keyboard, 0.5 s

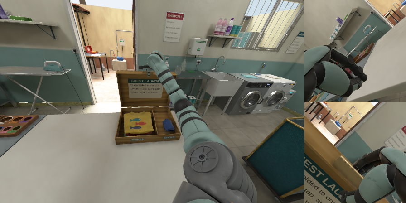R -14 216 726, -7 91 41, -14 -42 90, 38, tips 13 17 104, 18 67 106, 4 68 105. L -423 513 -52, -35 82 45, 51 57 -64, 0, tips 11 -41 100, 21 -40 103, 2 -39 105. Base. Head -49 29. Camera 1427, 4 53 85, 100 -7 0

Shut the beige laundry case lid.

R> d4 f5 s28 i3 j1 x21 thumb 0 7 -2 index 0 -7 -1 middle 0 -8 -1
